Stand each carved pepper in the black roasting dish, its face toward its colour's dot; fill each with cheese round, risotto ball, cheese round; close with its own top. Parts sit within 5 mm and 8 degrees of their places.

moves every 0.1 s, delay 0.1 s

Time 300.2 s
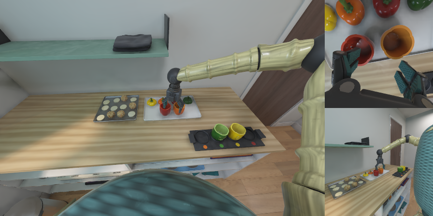C545 R519635378500600500589500455097e617530329 E511545

R479500513501526500500e474495510
R482499511500523500500e479495507
R487499508500517501500
R491500505501511501500
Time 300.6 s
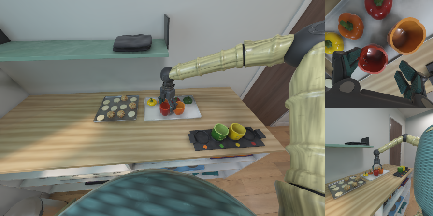C545 R510635384501600500565500424097e607528333 E511545

R496499503501505500500
hold
R500500499500500500500
hold
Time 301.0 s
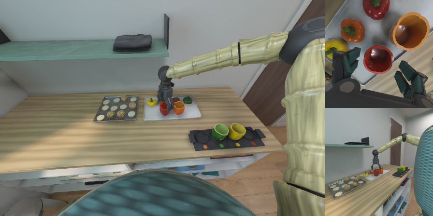C545 R508635386500600500557500418097e604527334 E511545

R500501500
R499505502500497500500
R499510503500494500500
R500516502500494500500e500512506
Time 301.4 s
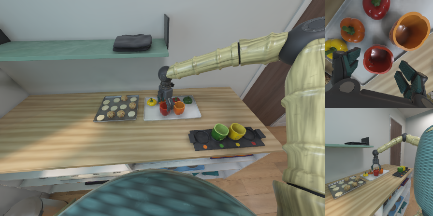C545 R508636386500600500558500419097e603527334 E511545

R500518501500496500500e500513506
R500515500500498500500
R500510500
R500504500
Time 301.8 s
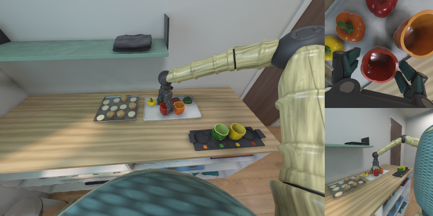C545 R508643386500600500563500423097e603532336 E511545

hold
R500500500500500500473
hold
hold
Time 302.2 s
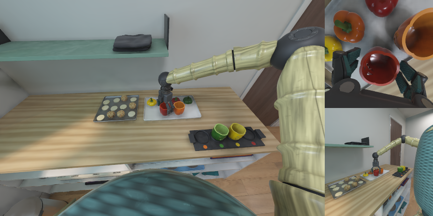C545 R508644386500600500563500423097e603532337 E511545

hold
hold
hold
hold
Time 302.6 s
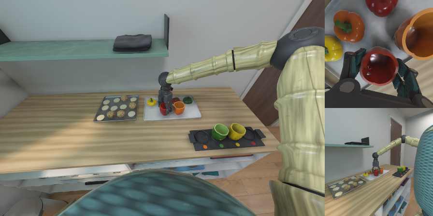C545 R508644387500600500563500423075e603532337 E511545

R500500500500500500494
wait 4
R500493498
R501487496500499500500
R504485487500497500500e510491492
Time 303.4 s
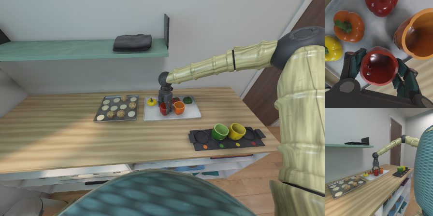C545 R508643386500600500563500423075e603532336 E511545

R509485477500495500500e517491489
R517485466500489500500e526487482
R526483458499483500500e535487476
R537483457499480500500e545491470
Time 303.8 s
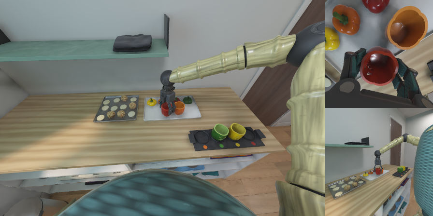C545 R512637377500600501570501429075e610527331 E511545

R546483463499479500500e551495465
R552484471499478499500e554500461
R556484479499478499500e554504458
R559484484499478499500e553507455
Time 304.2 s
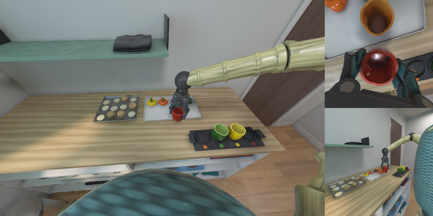C545 R531630361500600501589501454075e632524316 E511545

R560484487499478499500e551509453
R560484488499478499500e548512451
R560484488499478499500e544514449
R561486489499477499500e541516448
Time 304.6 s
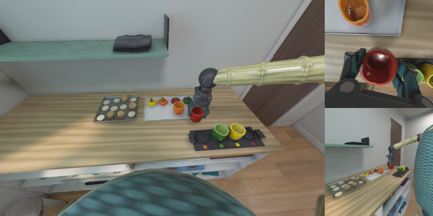C545 R556623355499600501599501486075e655529295 E511545

R561489489499477499500e538520448
R561495488500478499500e534523448
R562498488500478499500e531526448
R563499488499477499500e528528448
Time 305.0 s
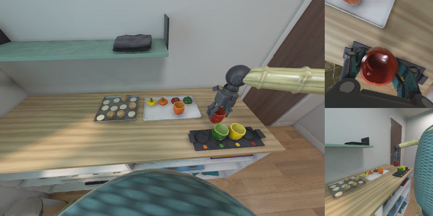C545 R583618350499600501598501520075e672537272 E511545

R563500488499477499500e523528450
R562500489500477499500e520528450
R561500489500478499500e516528454
R559501488499479499500e512527459
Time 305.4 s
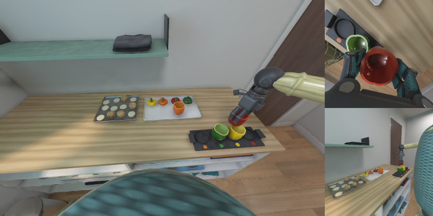C545 R610618345499600501585501553075e683550249 E511545

R554503490499481499500e509524464
R542510492500487499500
R529517495500493499500
R515525497
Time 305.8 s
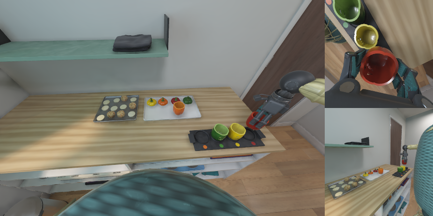C545 R633620340499600500568501573075e687561233 E511545

R506529499500499499500
R502527500
R500521500
R499514500
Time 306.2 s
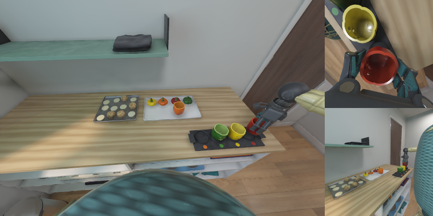C545 R637632340500600500566500575075e688565231 E511545

R499508500
R499504500
hold
hold
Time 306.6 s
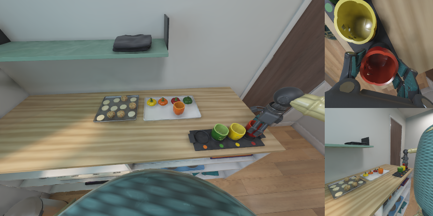C545 R637637340500600500566500575075e688565232 E511545

hold
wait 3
R499503502
R499508503
R499511502500499500500
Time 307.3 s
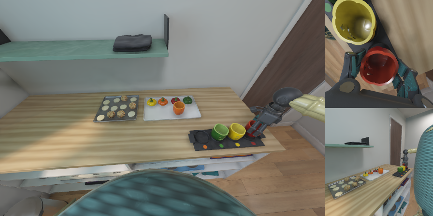C545 R637638340500600500566500575075e688565232 E511545

R499510501
R499508501
R499505500
hold
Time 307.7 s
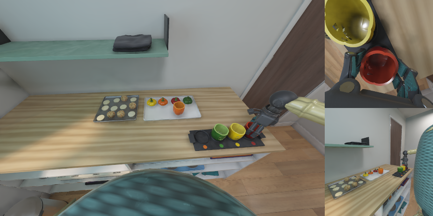C545 R637643341500600500565500576075e688565234 E511545

hold
hold
hold
R499500500500500500512
hold
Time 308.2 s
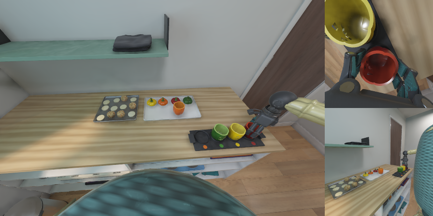C545 R637643341500600500565500576075e688565233 E511545

hold
hold
hold
hold
R500493500
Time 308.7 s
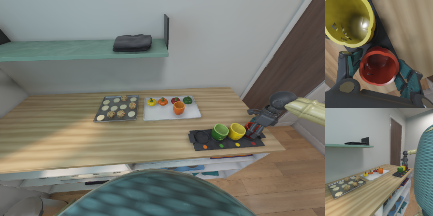C545 R637643341499600500565500576087e688566233 E511545

R499485501
R497474501e500497498
R494469502500501500500e499496502
R484475507500505500500
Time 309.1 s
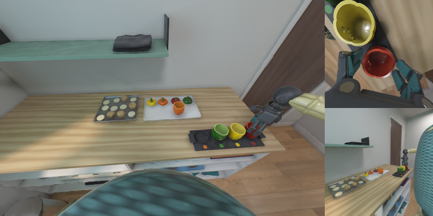C545 R636635341499600500565500576087e688565233 E511545

R473485513500510500500
R461494518499518500500
R453498522499525500510
R450499523500528500500e486476548
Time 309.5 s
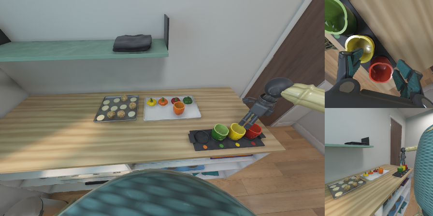C545 R623629347500600500580501560087e685558243 E511545

R450499523501528500500e484479547
R451501522501528500500e481480548
R451501523501528500500e478480548
R451501523500528501500e476482547
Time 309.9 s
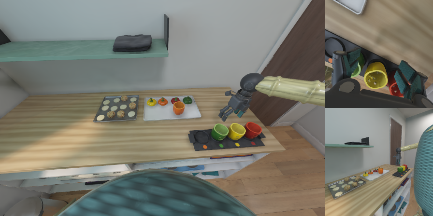C545 R602630357501600500598499522097e678547264 E511545

R451501522500528501500e473481546
R451501523501528501500e470483546
R451502523501528500500e469485544
R451502523501528500500e466487544
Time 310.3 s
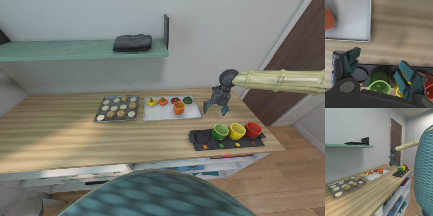C545 R580630367500600500598500479097e666539285 E511545

R451502523501528501500e464487542
R452501522501528501500e463488539
R451501522501528501500e461490538
R453501522501527501500e461491534
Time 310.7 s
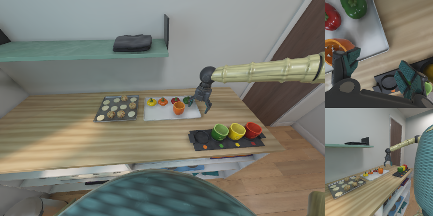C545 R559631376500600500580499440097e649533304 E511545

R456501521501525500500e462492531
R462502518501522500500e466494526
R468503515501519501500e470496521
R474503512501515501500e476498516
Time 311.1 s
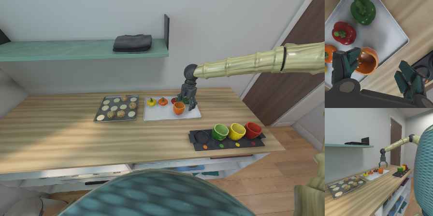C545 R541632385501600500554499416097e633529318 E511545

R480503509500511500500e482499512
R486503506500508500500
R491502504501505501500
R496501502
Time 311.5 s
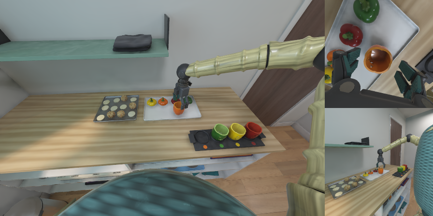C545 R533633388500600500539500408097e623528324 E511545

R499500500500501500500
R500500500
hold
R500501500
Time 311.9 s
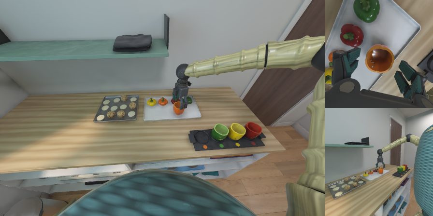C545 R532633389500600500538500407097e622528325 E511545

R501506499500499500500
R501512499500498500500
R501518500500498500500e501511505
R500522500e501513506
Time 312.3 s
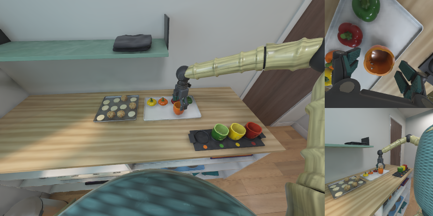C545 R533637388500600500540500408097e622529325 E511545

R500519500500499500500
R500511500
R499504499
R500501499
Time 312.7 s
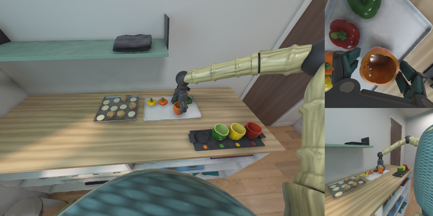C545 R533644389500600500541500409097e622533328 E511545

hold
R500500500500500500473
hold
hold
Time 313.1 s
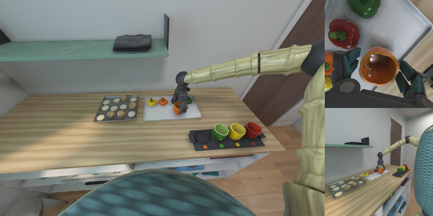C545 R533644388500600500541500409092e622533328 E511545

hold
hold
hold
hold
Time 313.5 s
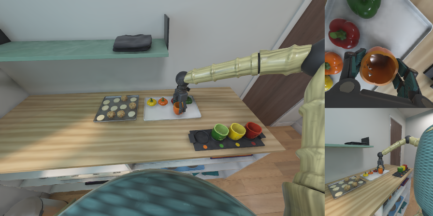C545 R533644388500600500541500409075e622533328 E511545

R500500500500500500494
R500499500
R500494500
R500486499
R502479495500499500500e508491491
R505476490500495500500e512491488
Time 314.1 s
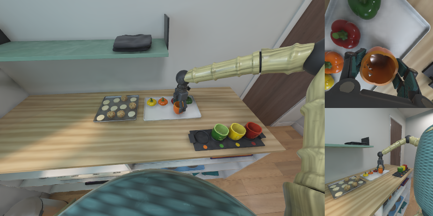C545 R533641388500600500541500409075e622532327 E511545

R510481483500486500500e517493485
R514490476500478500500e522498483
R514496474500474500500e523502484
R514497476499472500500e522504485
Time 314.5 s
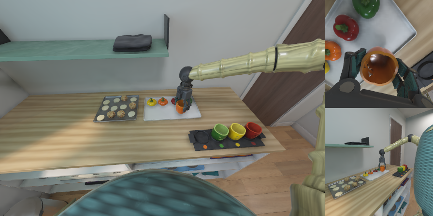C545 R537634381500600501558501418075e630529320 E511545

R513497477499472499500e521506486
R512498477499472499500
R512498477499472500500
R513497478500472500500e520504483
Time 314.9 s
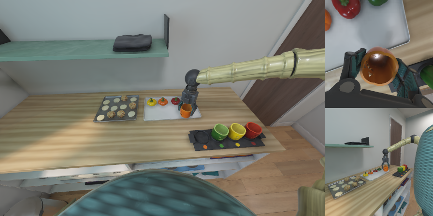C545 R543633371500600500587500450075e639531314 E511545

R513497477500472500500e521506483
R513498477499472500500e519506484
R513498477499472499500e518507484
R512499477500472499500
